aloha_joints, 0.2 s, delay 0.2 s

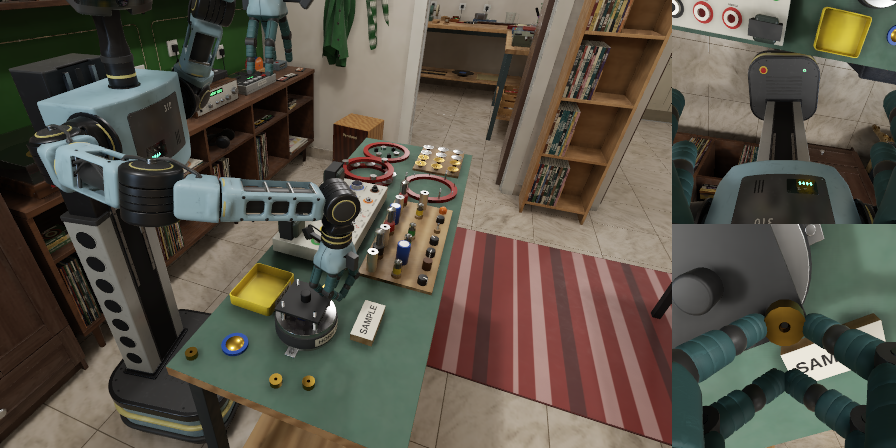R joints 95 29 -107 60 -78 80 152, 600 -219 105, 0 0 -100, 53 85 0, 17, tips 19 -16 130, 19 17 131, -19 6 126, -19 -5 126. L joints 154 -6 -128 47 -18 111 -46, 412 0 510, 0 0 -100, 0 -100 0, 112, tips 19 66 131, 19 -66 131, -19 -66 131, -19 66 131. Torso joints 674. Base. Camera 702 -811 680, -14 82 -56, 98 19 3
[2.684, -0.108, -2.226, 0.813, -0.321, 1.940, -0.805, 1.00, 0.019, 0.066, 0.131, 0.019, -0.066, 0.131, -0.019, -0.066, 0.131, -0.019, 0.066, 0.131, 1.661, 0.499, -1.871, 1.050, -1.370, 1.388, 2.655, 0.16, 0.019, -0.016, 0.130, 0.019, 0.017, 0.131, -0.019, 0.006, 0.126, -0.019, -0.005, 0.126, 0.674, 0.000, 0.000, 0.000]

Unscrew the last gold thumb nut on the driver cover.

[2.686, -0.106, -2.225, 0.817, -0.320, 1.939, -0.804, 1.00, 0.019, 0.066, 0.131, 0.019, -0.066, 0.131, -0.019, -0.066, 0.131, -0.019, 0.066, 0.131, 1.643, 0.469, -1.841, 1.024, -1.388, 1.404, 2.126, 0.02, 0.019, -0.004, 0.126, 0.019, -0.001, 0.124, -0.019, 0.000, 0.124, -0.019, 0.000, 0.124, 0.674, 0.000, 0.000, 0.000]
